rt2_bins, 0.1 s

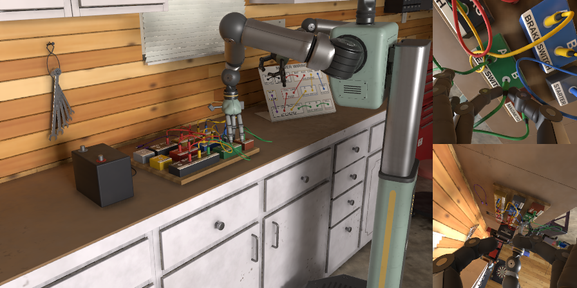R 534 -255 290, 38 66 -64, -90 9 -44, 20, tips 0 -20 128, 23 102 129, 0 18 130, -23 98 133. L 523 115 104, -3 5 -100, 67 -74 -5, 5, tips 0 13 144, 23 -80 145, 0 -10 146, -23 -78 145. Base. Camera -264 1609 658, 47 -82 -33, -87 -49 -2

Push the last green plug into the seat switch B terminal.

0 128 128 128 128 128 128 215 128 128 128 128 128 128 128 128 128 128 128 128 128 128 126 128 128 128 255 128 128 128 128 128 128 128 128 128 128 128 128 128 128 128
